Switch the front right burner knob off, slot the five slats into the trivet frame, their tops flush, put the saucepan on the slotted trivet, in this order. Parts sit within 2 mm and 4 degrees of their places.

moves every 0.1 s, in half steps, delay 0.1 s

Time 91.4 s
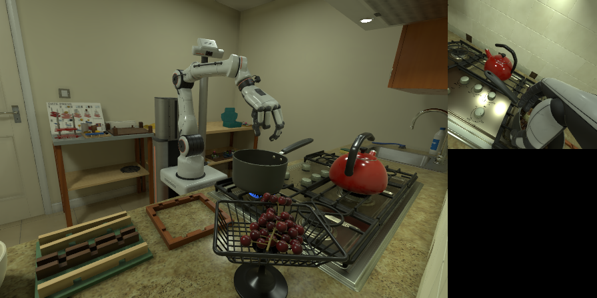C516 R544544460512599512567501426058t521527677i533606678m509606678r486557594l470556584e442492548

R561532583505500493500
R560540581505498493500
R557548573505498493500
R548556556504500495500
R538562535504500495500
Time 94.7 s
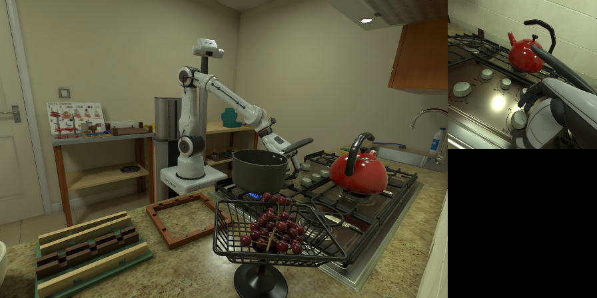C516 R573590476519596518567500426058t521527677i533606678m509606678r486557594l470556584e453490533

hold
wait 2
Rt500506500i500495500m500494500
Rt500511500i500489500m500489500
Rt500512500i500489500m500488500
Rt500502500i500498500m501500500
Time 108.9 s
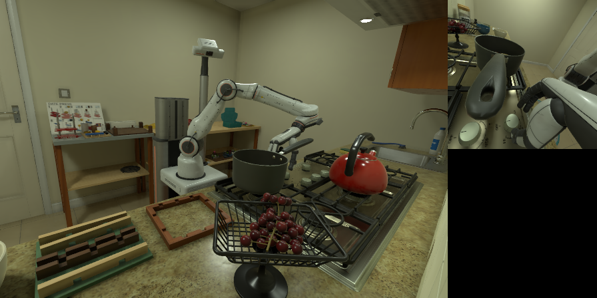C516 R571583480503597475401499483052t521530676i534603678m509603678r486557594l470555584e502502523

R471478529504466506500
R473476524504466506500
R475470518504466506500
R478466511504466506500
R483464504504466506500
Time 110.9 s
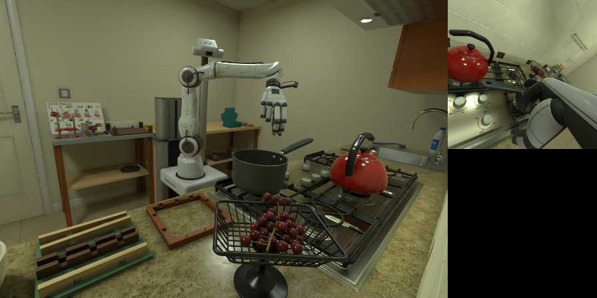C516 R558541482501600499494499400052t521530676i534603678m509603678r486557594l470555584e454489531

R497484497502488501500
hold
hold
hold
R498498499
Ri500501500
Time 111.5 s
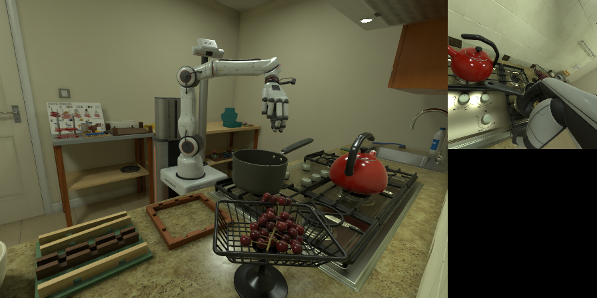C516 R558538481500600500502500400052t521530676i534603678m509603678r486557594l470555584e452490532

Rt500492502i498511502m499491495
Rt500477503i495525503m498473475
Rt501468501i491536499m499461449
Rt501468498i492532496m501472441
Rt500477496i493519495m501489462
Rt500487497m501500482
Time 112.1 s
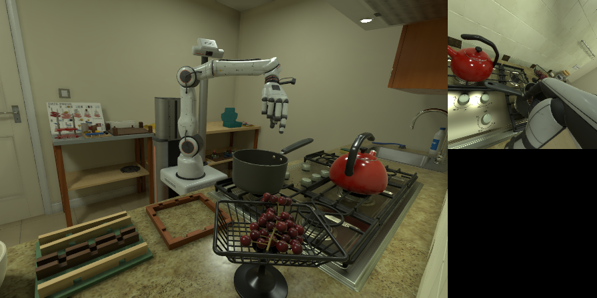C516 R558538481500600500502500400089t522493677i524645678m508562618r486557594l470555584e452490532

Rm500500492
hold
hold
hold
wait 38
R485498483500498500500t500503501i500489502
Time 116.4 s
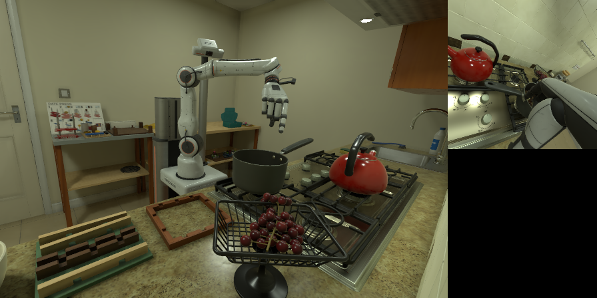C516 R558538481500600500502500400099t521484675i521648676m508562605r486557594l470555584e452490532

R471498465498496499500t500509501i500484502
R454496444496494498500t500511501i500483501
R443496429494490498500t500511500i500487500
R434496419494490498500t500511500i500488500
R433496416494490498500t500513500i500487500
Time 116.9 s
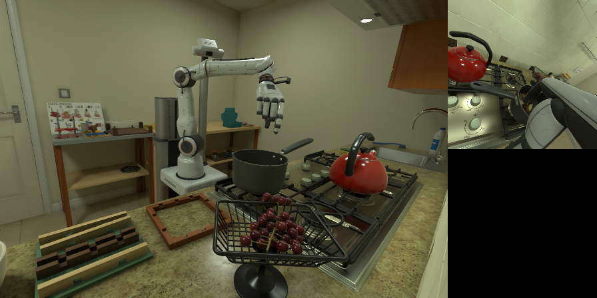C516 R549538470500600498507498400077t522496677i521628678m508562605r486557594l470555584e444490535

R431496416493490497500t500513500i500487500
R430498417493490497500t500512500i500488500
R428502417492492499500t500511500i500488500
R426504416490492498500t500511500i500488500
R426506418490490498500t500510500i500488500
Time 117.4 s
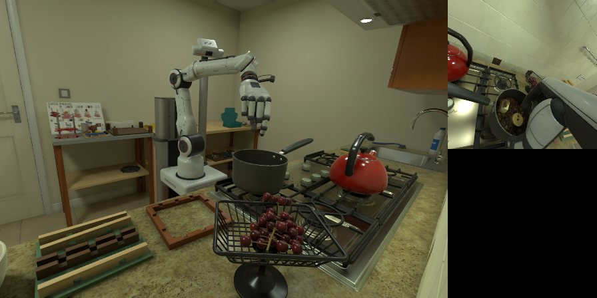C516 R529538445503600494518494402046t522517677i522606678m508562605r486557594l470555584e439493548

R423508419492490499500t500510500i500488500
R424512421492492499500t500510500i500488500
R423514423492492499500t500511500i500488500
R421516424492490499500t500511500i500493500
R421520424492490499500t499511500i500494500
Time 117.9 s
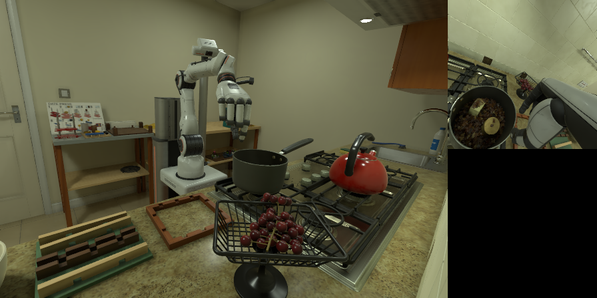C516 R511541426506599490527489404023t522532677i522590678m509562605r486557594l470555584e446493552

R419522428492492499500t499511500
R417526427492492499500t500511500
R420526431492490499500t501508498i502490497m500500499r500500498l500500499
R418528430492490499500t500501500i500499500m500500501r499500500l500500501
R418528432493492497500t500502499i500499499m500500501l500500501
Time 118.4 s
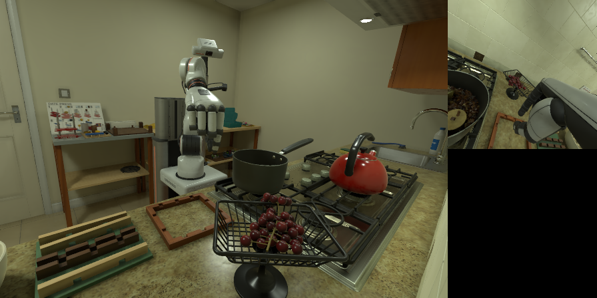C516 R488548404509598485538482409000t522549676i523579677m509562605r486557593l470555584e456490543

R416530431494492498500t501511497i501492497m500500497r500500498l501501498
R419530434494490500500t500500501i500503501m500500499r501500500l501500500
R421530435494490500500t500501500i500500501r500500499
R421528435494492500500t501506498i501495498m500500497r500501497l500500498
R421528433494492500500t500498501i499504501m500500501r500500501l500500501
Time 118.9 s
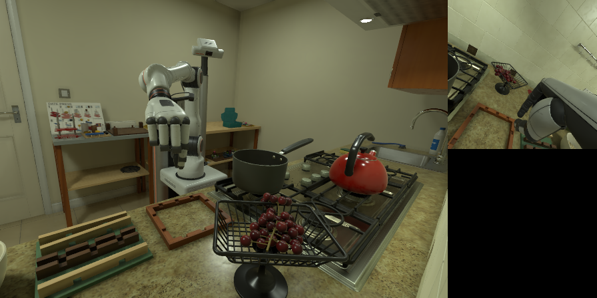C516 R468555387513597482545478414000t522551676i523580677m509562604r486557593l470555584e456490526

R421528433494490500500l500500501
R421530433492490499500
R424528437493490497500
R422530436494492498500
R424536437494494500500
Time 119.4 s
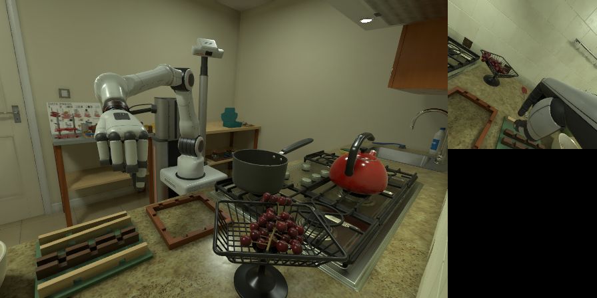C516 R445563366517596478554472421001t522550677i522583678m509562606r486557594l470555585e444497497

R427542440494494500500
R436548446496496500500
R444550451498498499500
R462538467
R475526481
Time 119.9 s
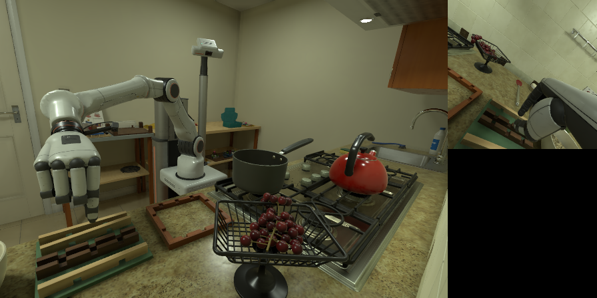C516 R428575351519595477558470424001t522550677i522583678m509562606r486557594l470555585e434508481

R490510492
R498502499
R501496503497500501500
R501498503
hold
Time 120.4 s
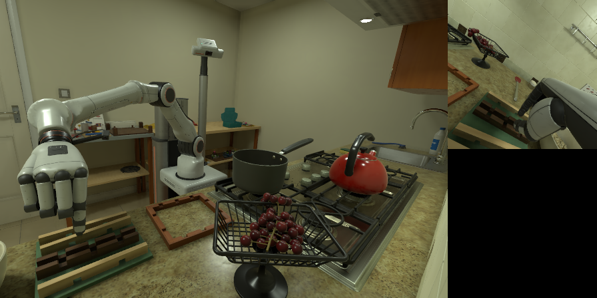C516 R425578348519595476557469424001t522550677i522583678m509562606r486557594l470555585e432511478

hold
hold
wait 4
R502496505
hold
hold
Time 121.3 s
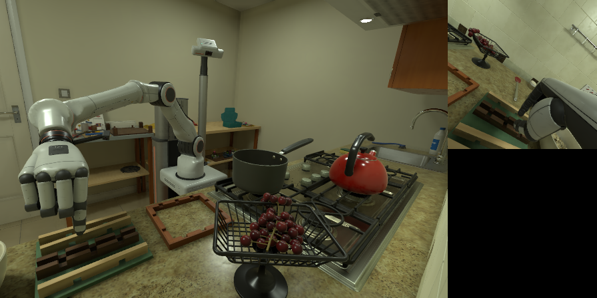C516 R425578349519595475557469424001t522550677i522583678m509562606r486557594l470555585e432511478

hold
R504500502505500504500
R506504502510500508500
R508508501516502513500
R508510501522502515500
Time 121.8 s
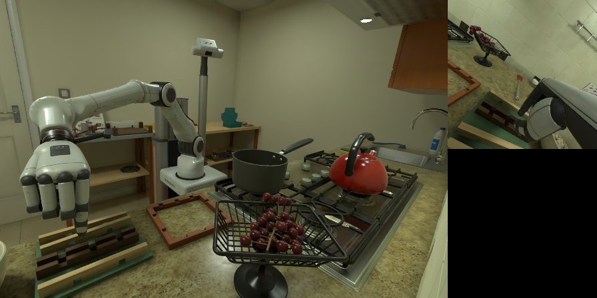C516 R425579349515597481558476423001t521550677i522583678m509562606r486557594l470555585e433511478

R509512499523500518500
R506512500521500517500
R506508502514502512500
R504502502510502508500
R503500503505500504500
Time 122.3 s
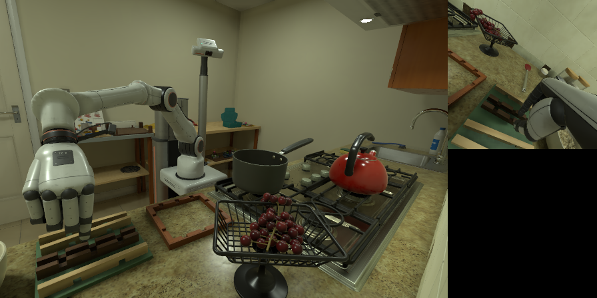C516 R426583350501600499559498419001t521550677i522583678m509562606r486557594l470555585e436516472

hold
hold
hold
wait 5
R499504502t500501500i500499500
R497512503
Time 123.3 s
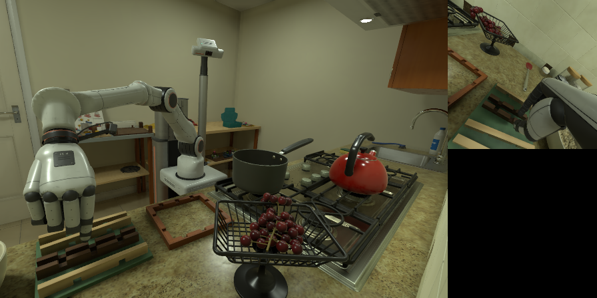C516 R426583350500600500559500419001t521550677i522583678m509562606r486557594l470555585e436516471

R497516503
R499512502t500501500
R499506502
hold
hold
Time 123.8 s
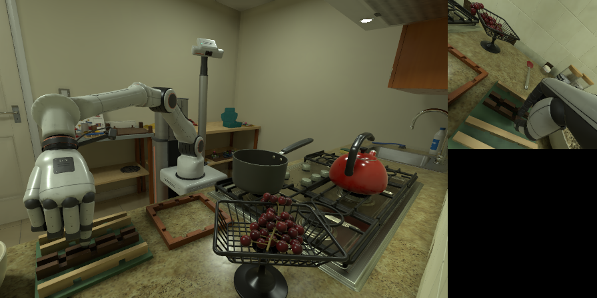C516 R425587350500600500559500419000t522551677i523582678m509562605r486557594l470555585e436517471

hold
R502498501t500496500i500504500
R504498500
R504498500
R503496499i499501500
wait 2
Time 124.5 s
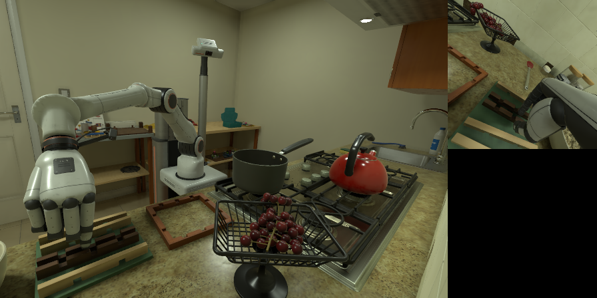C516 R426587349500600500559500419005t521547677i523585678m509562606r486557594l470555585e436517470

R501496503
R501492503
R501488503
R501486503
hold
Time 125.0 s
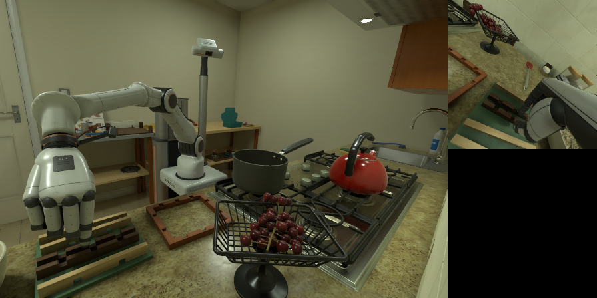C516 R426585349500600500559500419005t522548677i522585678m509562606r486557594l470555585e436517470

hold
hold
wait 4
R497502503t500502500i500499500
R494508504502500501500t500507498i501494498m500500498r500500498l500500499
R497512503t500503500i500498500m500499500r499500500l501500500
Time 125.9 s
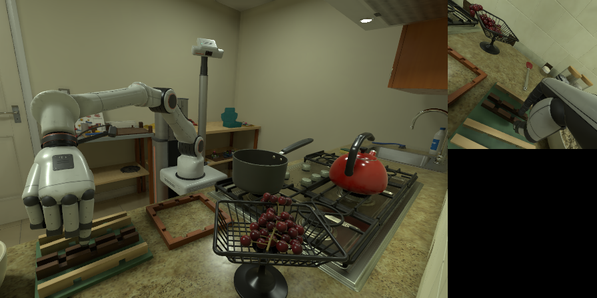C516 R425586349500600500559500419001t522550676i522583678m509562605r486557594l470555584e436517470

R499512502t500504499i500496499m500500499r500500499
Rt501509497i502491497m500500497r500501497l500501497
Rt500501500i500499500m500500501r500500501l500500501
Rt500504499i500496499m500500499r500500499l500500499
R501498503t501509497i501492497m500500496r500500496l501501497
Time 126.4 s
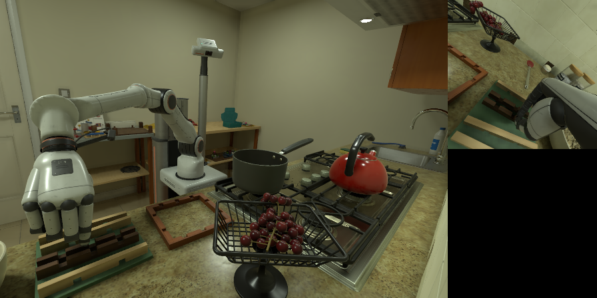C516 R425587349500600501559501419000t522555675i523578677m509561604r486557593l470555584e435518470

Rt500492501i499508501m500500501r500500501l500500501
Rt499490502m500500503
R502498501r500500503l500500503
R504498500r500500501l501500501
R505498498
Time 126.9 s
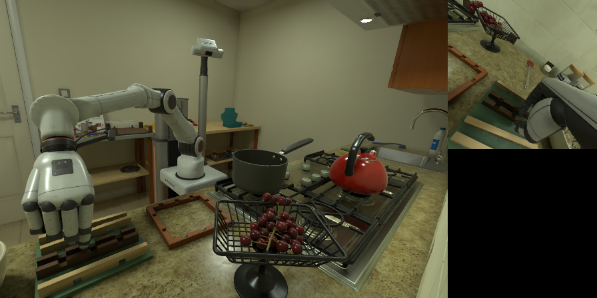C516 R425587349500600501559501419004t521548676i522585677m509562605r486557594l470556585e436518469

hold
hold
R501494503i499501501
R501492503
R499488502
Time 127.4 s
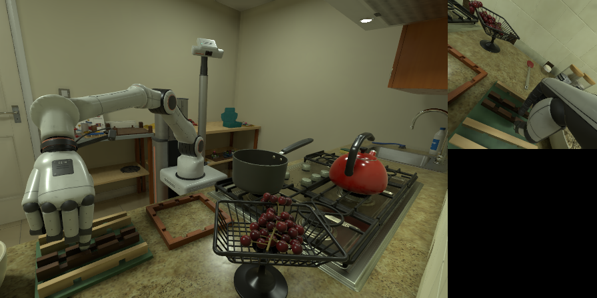C516 R426587349500600501559501419005t521548676i522586678m509562605r486557594l470556585e436518469

R499486502
R501488503
hold
R501498503
hold
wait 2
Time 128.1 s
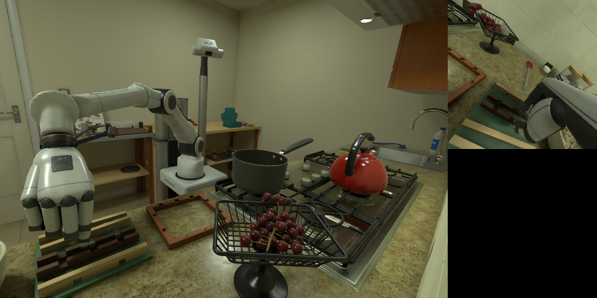C516 R426585349500600501559501419005t521548676i522586678m509562605r486557594l470556585e436518469

hold
R498504506498500499500t500501500i500497499
R496510509t501507498i502492497m500500498r500500498l500500498
R497512507t500502500i500497500m500500501r499500500l500500499
R498512504t501507498i501494498m500500498r500500498l500500498
Rt501511497i502489497m500500495r500500496l501500496
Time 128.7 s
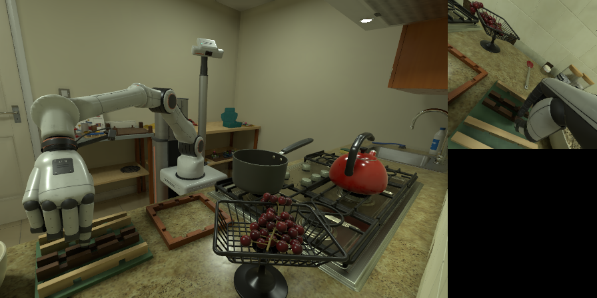C516 R425588349500600500559500419000t522552676i523580677m509562605r486557593l470556584e435517470

Rt501514495i502487495m500500495l501501496
Rt500505499i501495499m500500495r500500496l501501496
R501502503t500503499i500496499m500500496r500500496l501501497
Ri500497499l500500498
R502502501t500501500i500501500m500499500r500501500l501500500
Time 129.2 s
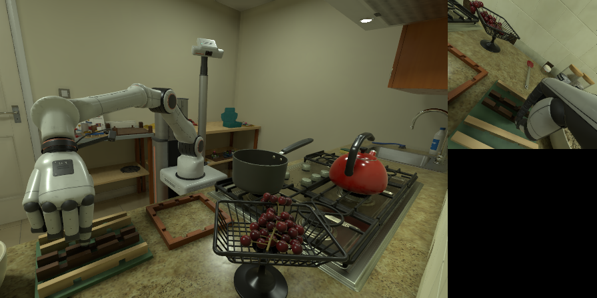C516 R425588349500600500559500419000t522557674i524574676m509562597r486557586l470557578e435517470

Rt500495502i499506502m500499505r500501504l500500502
R502502501t499491502i498510502m500500508r500500506l500500505
Rt499491502i498509502r499500506
R502500501t500492501r499500503
R502496501497500501500t500497501r500500502l500499502
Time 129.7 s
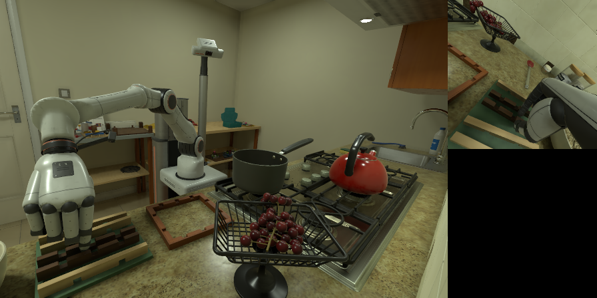C516 R425589349500600500559500419004t521548676i522584678m509562605r486557593l470557583e435518470

R502494501t501500500i500501500r500500501
R501492503t500501500
R501488503l501500501
R499486502
R499488502
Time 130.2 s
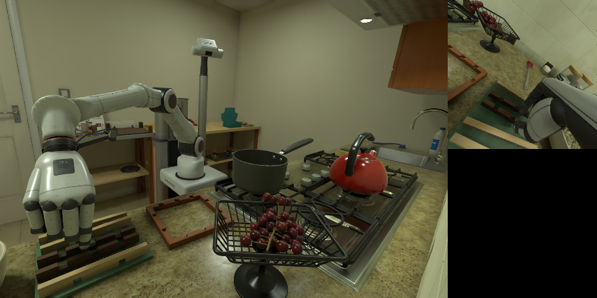C516 R426587349500600499559499419005t521547677i522585678m509562605r486557594l470556585e436517470

hold
hold
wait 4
R500502506503502499500t500502500i500499500
R499508508t501506499i501495499m500500498r500500498l500500498
R500512506t500502500i500499500m499500500r500500499l500499500
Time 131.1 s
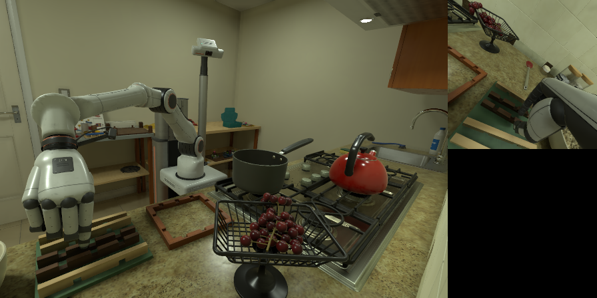C516 R425587350500600500558500419002t522550676i523583678m509562605r486557594l470556584e436517470

R501512503t500496500i499504500m500500501r500500501l500500501
R502506501r500500501
R502502501
R503498499
hold
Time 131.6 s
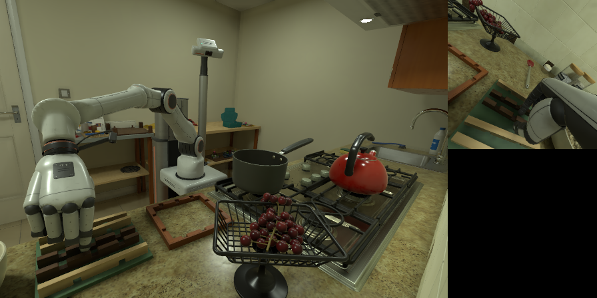C516 R426589349500600500559500419007t521546676i522586678m509562606r486557594l470556585e436517470

hold
Rt500502500i500499500
R501498503t500503500l501500499
R500500504t501509498i501493498m500500497r500501497l501500497
R500502506t501515496i502486496m500499495r500500496l501500496
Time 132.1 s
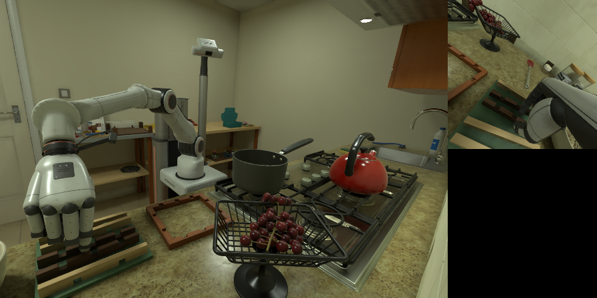C516 R426589349500600500559500419002t522549676i522584677m509562605r486557593l470556584e436517470

R498504506t499500500i500501500m499500500r500500501l500500501
R498506504t500503499i500498499m499500500r500501500l500500501
Rt501509497i501493498m500500496r500501496l500501497
R501504503t501510497i501491498m500500495r500500496l501501496
R501500503t501512496i501489497m500500495r500500496l501501496
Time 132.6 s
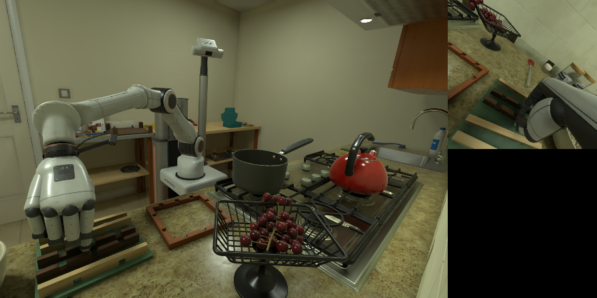C516 R425591350500600500559500419000t522553675i523581676m509562601r486558589l470556581e436517470

Rt501514495i502488495m500500496r500501496l501501497
Rt502515495i502487495m500500496l500501497
Rt502516495i502486495m500500496r500501496l500501497
Rm500500496r499501496l500501497
Rm500500496r499501496l500501497
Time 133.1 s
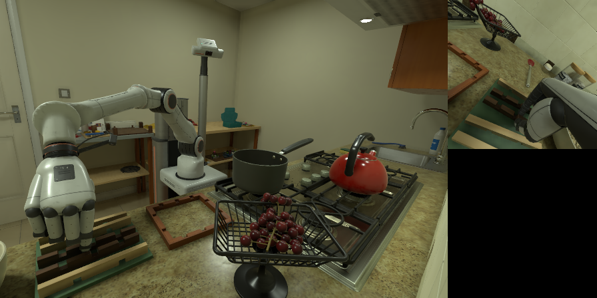C516 R425591350500600500559500419000t522553675i523581677m509563594r486559583l469558575e436517470

Rm500500496r499501497l500501497
R502498501
R502484501m500501498r500502498
R501470503
R501462503
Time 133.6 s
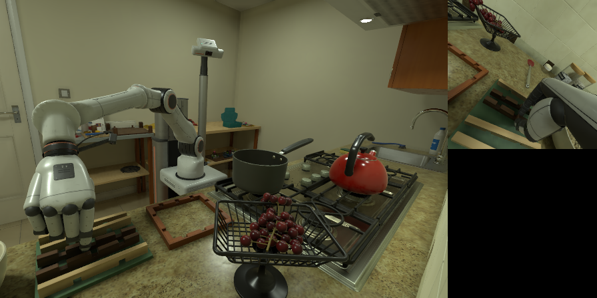C516 R426588350500600500559500419000t522553675i523581677m509564590r486561580l469559572e436517470

R499466502
R499478502
hold
R501498503
hold
hold
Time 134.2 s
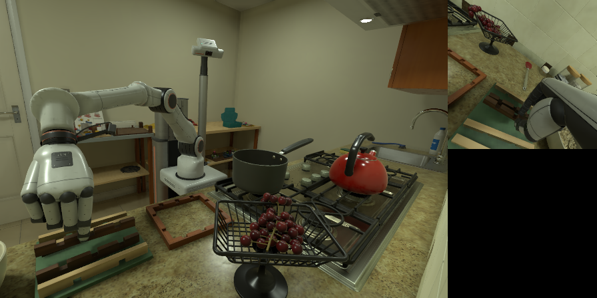C516 R425584350500600500558500419000t522553675i523581677m509564590r486561579l469559572e436517470

R503478503
R508462507
R534464523
R563478536500502500500
R581486546
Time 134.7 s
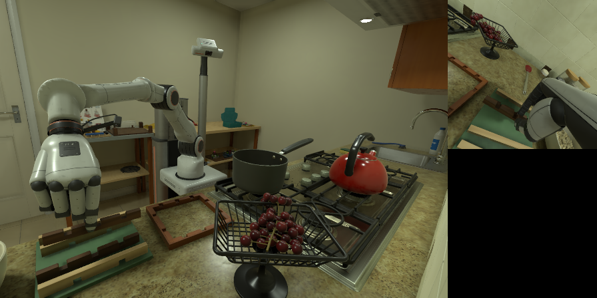C516 R430578352500600500558500419000t522553675i523581677m509564590r486561579l469559572e437514473

R587490551500502500500
R587494551500502500500
R587494551500502500500
R587494551500502500500
R589494551500502500500
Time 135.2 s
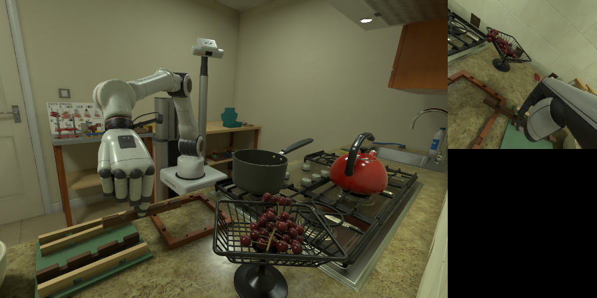C516 R457576367500600500556500417000t522553675i523581677m509564590r486561579l469559572e451498492

R587492551
R585494550503502499500
R578504547
R566516540501502498500
R543524526
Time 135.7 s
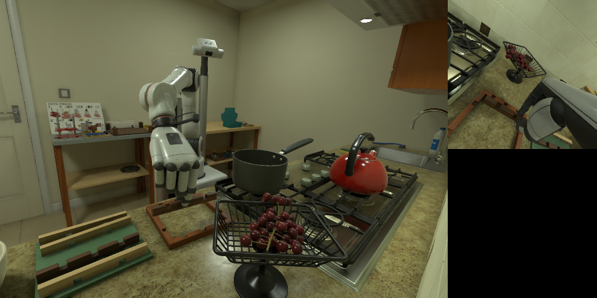C516 R478578380500600500554500416000t522553675i523581677m509564590r486561579l469559572e457493505

R517526511
R503518503
hold
hold
hold
hold
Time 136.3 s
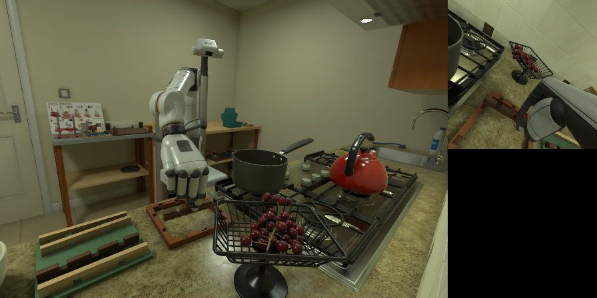C516 R481582381500600500554500416000t522553675i523581677m509564590r486561579l469559572e457493506

hold
Rt503515495
hold
hold
R497510501501500498500
R495520502500502494500
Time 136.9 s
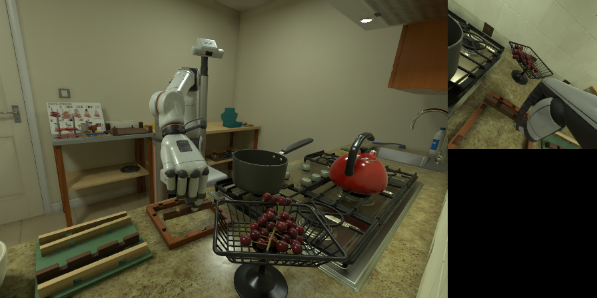C516 R481582381500600500554500416000t522553675i523581677m509564590r486561579l469559572e457493506

R494526504501502492500
R496522505500500494500
R499514502
R499508502
R499506502
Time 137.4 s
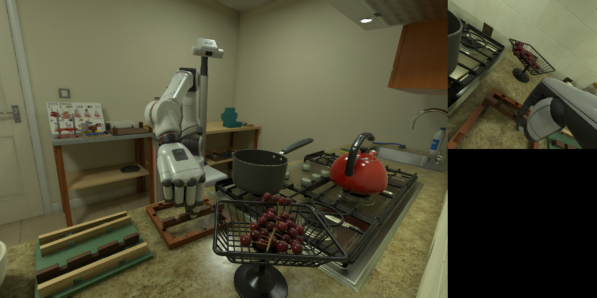C516 R480587381505600501554498416000t522553675i523581677m509564590r486561579l469559572e457494504

R499508502
R501508503
R499506502
R497504501
R496504498
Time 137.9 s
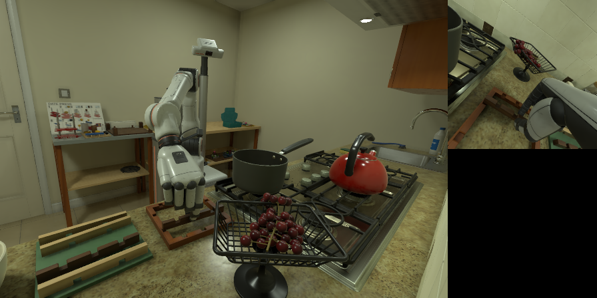C516 R480589381505600501554498416000t522553675i523581677m509564590r486561579l469559572e456494503

R494504498
R494504498
R496506500
R499508502498500504500
R501510503498500506500
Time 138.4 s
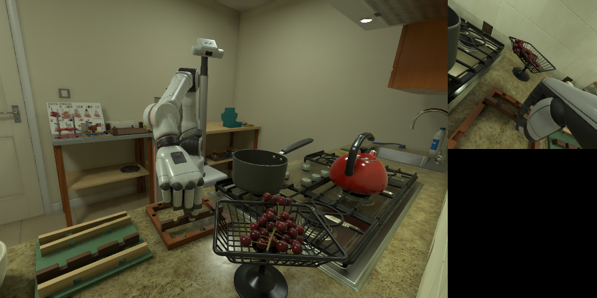C516 R479589380504600500554498416000t523553675i523581677m509564590r486561579l469559572e456494503

R501512503498500504500
R500514504499500502500
R500516504
hold
Rt501514496i502484495
